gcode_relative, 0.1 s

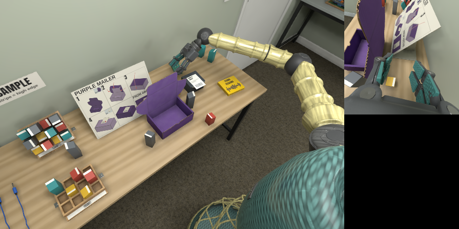R 822 -435 230, 33 64 -70, 89 -45 1, 54. Base. Camera 332 303 1053, 31 -47 -83, -80 -60 4

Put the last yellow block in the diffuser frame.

G91 G1 X-5.4 Y-6.2 Z-6.7 A-0.2 B-0.1 C0.9 S53.9
